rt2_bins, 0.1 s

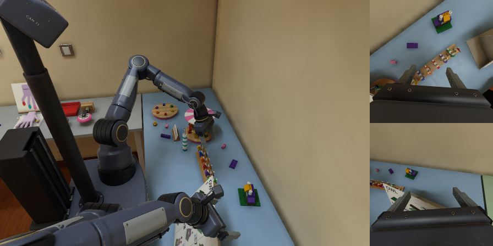R 413 -216 338, 68 18 -71, 25 -97 0, 110. L 500 254 220, 26 -24 -94, -68 -74 0, 78. Base. Camera 236 -565 987, 14 78 -61, 98 -18 -1

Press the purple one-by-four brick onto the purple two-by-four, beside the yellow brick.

0 128 128 128 128 128 128 0 124 134 128 127 126 143 75 128 128 128
